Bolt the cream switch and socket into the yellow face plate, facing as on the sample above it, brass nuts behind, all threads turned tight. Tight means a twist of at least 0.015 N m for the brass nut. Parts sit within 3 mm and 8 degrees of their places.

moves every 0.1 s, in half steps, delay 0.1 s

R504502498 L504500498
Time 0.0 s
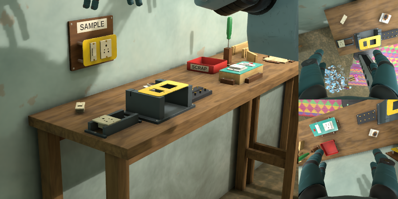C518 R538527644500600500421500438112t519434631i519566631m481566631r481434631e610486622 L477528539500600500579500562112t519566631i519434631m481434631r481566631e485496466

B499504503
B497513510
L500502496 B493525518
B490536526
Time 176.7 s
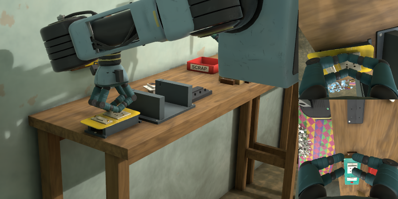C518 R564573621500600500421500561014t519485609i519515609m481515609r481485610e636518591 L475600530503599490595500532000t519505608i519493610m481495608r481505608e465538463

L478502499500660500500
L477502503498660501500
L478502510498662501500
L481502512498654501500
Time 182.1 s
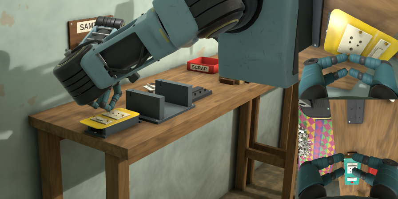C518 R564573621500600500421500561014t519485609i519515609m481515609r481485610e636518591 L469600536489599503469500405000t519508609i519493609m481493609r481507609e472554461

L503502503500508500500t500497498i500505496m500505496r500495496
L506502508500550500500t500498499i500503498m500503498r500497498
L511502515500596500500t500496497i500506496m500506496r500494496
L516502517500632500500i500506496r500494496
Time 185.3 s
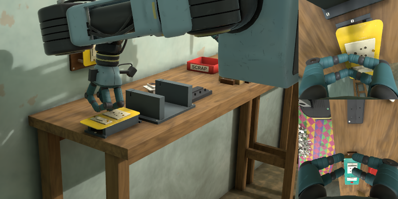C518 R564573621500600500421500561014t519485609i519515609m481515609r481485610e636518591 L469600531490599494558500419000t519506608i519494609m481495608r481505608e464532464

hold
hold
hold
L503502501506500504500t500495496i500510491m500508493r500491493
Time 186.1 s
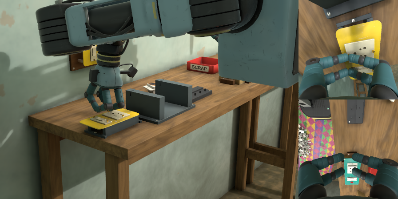C518 R564573621500600500421500561014t519485609i519515609m481515609r481485610e636518591 L469599531487599498564507424000t519508608i519492609m481493608r481507609e463532462

L518484490500388500500t500506501
L522488486499362498500m500495501
L525490482499350498500t500502500
L527496482499346498500
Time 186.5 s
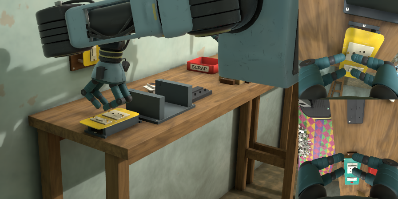C518 R564573621500600500421500561014t519485609i519515609m481515609r481485610e636518591 L472597529492599491598506481012t519514609i519485609m481487609r481514609e464534463

L528498484499346498500m500499500
L526500489499346498500e497530462
L524502494499344498500
L519502498501344497500
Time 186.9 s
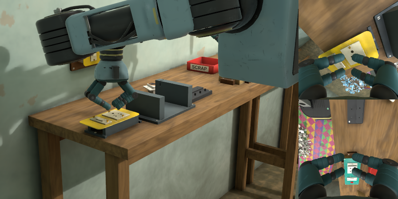C518 R564573621500600500421500561014t519485609i519515609m481515609r481485610e636518591 L477597526503599489578505562013t519514609i519485609m481486609r481514609e464538461

L515502500502344499500
L512502501502344499500
L506502504502344499500
L500502504502344499500
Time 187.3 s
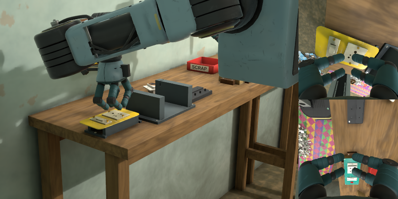C518 R564573621500600500421500561014t519485609i519515609m481515609r481485610e636518591 L478597527511599496503503600013t519514609i519485609m481486609r481514609e464542456

L497502503502344499500
L490502502502344499500
L488502499502344499500
L482502495501344502500
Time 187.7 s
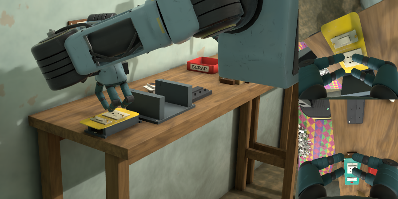C518 R564573621500600500421500561014t519485609i519515609m481515609r481485610e636518591 L477597527510599506434502575013t519514609i519485609m481486609r481514609e464545451

L481502491501344502500
L480502485501344502500
L480502480501344502500
L480502474501344502500
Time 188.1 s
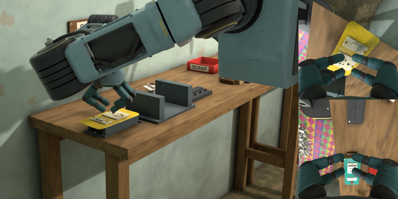C518 R564573621500600500421500561014t519485609i519515609m481515609r481485610e636518591 L474597525501599511400501498013t519514609i519485609m481486609r481514609e465548446

L481502471498344501500
L483502466498344501500
L487502464498352501500
L492502473499392503500
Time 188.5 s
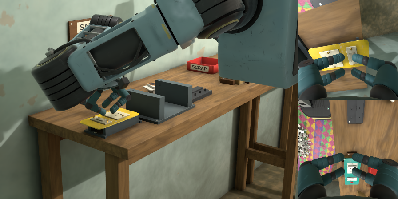C518 R564573621500600500421500561014t519485609i519515609m481515609r481485610e636518591 L470597519491599506445501417013t519514609i519485609m481486609r481514609e467552444

hold
L502502495
L502502499500492500500
L503502501
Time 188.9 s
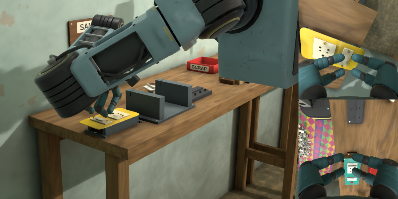C518 R564573621500600500421500561014t519485609i519515609m481515609r481485610e636518591 L469597517489599504468500405013t519514609i519485609m481486609r481514609e468553443

hold
hold
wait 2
L503510501502500499500
L502516499504498498500
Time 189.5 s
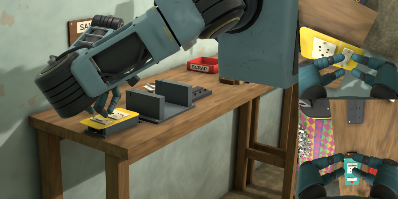C518 R564573621500600500421500561014t519485609i519515609m481515609r481485610e636518591 L469598517489599504469501405013t519514609i519485609m481486609r481514609e468553443

L502520499
L502518499
hold
hold
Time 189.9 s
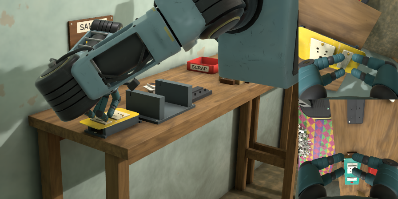C518 R564573621500600500421500561014t519485609i519515609m481515609r481485610e636518591 L469600517490599505470502405013t519514609i519485609m481486609r481514609e468554442

hold
hold
Lt500495500i500505500m500505500r500495500
hold
Lt500495500i500505500
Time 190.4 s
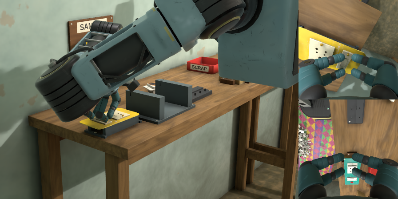C518 R564573621500600500421500561014t519485609i519515609m481515609r481485610e636518591 L469600517490599505470502405007t519511609i519488609m481488609r481511609e468554442

Lt500495500i500505500m500505500r500495500
Lt500495500i500505500m500505500r500495500
Lt500495500i500505500m500505500
L503504503t500499499i500503498m500502499r500498499
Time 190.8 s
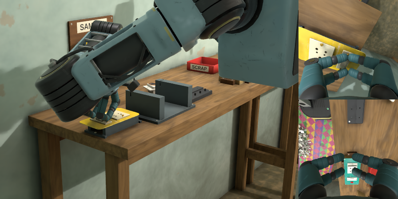C518 R564573621500600500421500561014t519485609i519515609m481515609r481485610e636518591 L469600517490599505470502405000t519506609i519493610m481493609r481507609e468554442

L503504503500508500500t500498498i500504497m500504498r500497498
L507504510496550502500t500498498i500504497m500503498r500497498
L511502515495598502500i500503498
L517502519493634505500t500494496i500509494m500508494r500491494
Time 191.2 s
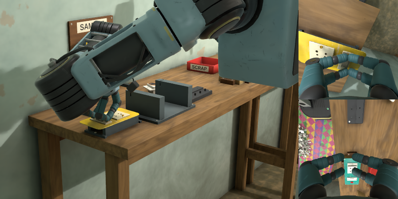C518 R564573621500600500421500561014t519485609i519515609m481515609r481485610e636518591 L470600518491599507441500419000t519506609i519493609m481494609r481506609e467553442

L521502517494650507500t500490492i500515487m500514487r500485487
L523502514495656509500t500488490i500517484m500517484r500483484
L526502508497660508500m500516485r500484485
L528502503499660507500r500485486
